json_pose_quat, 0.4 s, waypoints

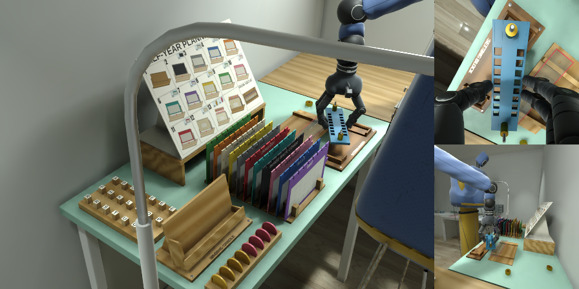R 512 -455 76, 0 1 -100, 81 59 0, 52, tips 0 -37 176, 15 38 178, -15 38 178. Base. Camera -74 765 856, 56 -61 -56, -74 -67 0
{"arm": {"position": [0.512, -0.455, 0.076], "rotation": [0.002, -0.455, -0.890, -0.002], "gripper": 0.052, "thumb": [0.000, -0.037, 0.176], "index": [0.015, 0.038, 0.178], "middle": [-0.015, 0.038, 0.178]}, "base": [0.000, 0.000, 0.000]}

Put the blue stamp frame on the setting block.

{"arm": {"position": [0.487, -0.455, 0.070], "rotation": [0.006, -0.656, -0.755, -0.003], "gripper": 0.037, "thumb": [0.000, -0.015, 0.170], "index": [0.015, 0.020, 0.174], "middle": [-0.015, 0.020, 0.174]}}
